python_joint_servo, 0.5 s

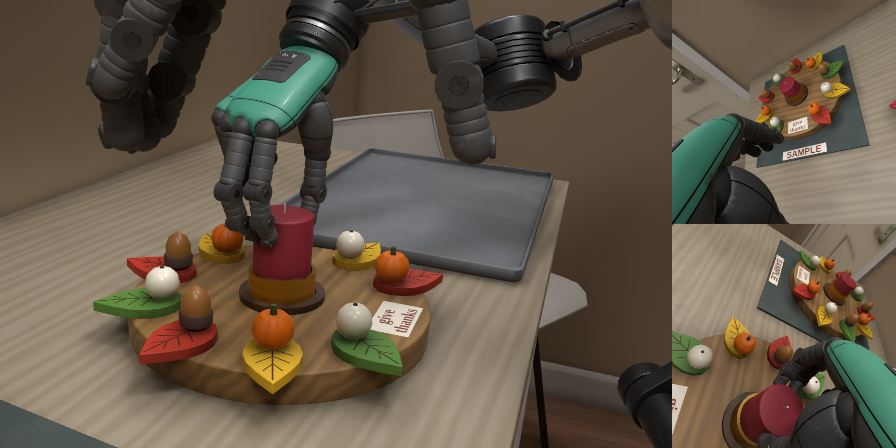R joints 60 36 -53 108 65 -73 3, 485 -22 94, -5 2 -100, 56 83 -1, 42, tips 16 17 124, 24 74 125, 6 74 125, -10 43 56, -22 42 51. L joints 58 78 -29 132 71 -87 47, 440 269 232, 0 0 -100, -100 0 0, 96, tips 15 12 123, 21 -106 124, 4 -106 125, -13 -107 122, -28 -104 102. Torso joints 235. Base. Camera 416 530 282, 4 -95 -32, -100 -7 6
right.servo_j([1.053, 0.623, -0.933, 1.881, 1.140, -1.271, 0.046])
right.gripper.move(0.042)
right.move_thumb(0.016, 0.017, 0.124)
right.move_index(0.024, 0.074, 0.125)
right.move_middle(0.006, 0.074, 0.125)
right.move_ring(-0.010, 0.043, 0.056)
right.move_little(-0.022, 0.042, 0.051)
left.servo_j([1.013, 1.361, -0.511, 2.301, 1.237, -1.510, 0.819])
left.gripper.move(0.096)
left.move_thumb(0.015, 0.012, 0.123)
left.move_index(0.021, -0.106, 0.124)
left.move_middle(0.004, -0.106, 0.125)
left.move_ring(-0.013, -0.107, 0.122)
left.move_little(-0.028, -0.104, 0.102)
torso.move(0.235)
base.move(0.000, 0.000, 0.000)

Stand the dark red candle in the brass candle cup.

right.servo_j([1.034, 0.625, -0.941, 1.877, 1.127, -1.250, 0.038])
right.gripper.move(0.027)
right.move_thumb(0.016, 0.036, 0.120)
right.move_index(0.023, 0.066, 0.124)
right.move_middle(0.006, 0.068, 0.124)
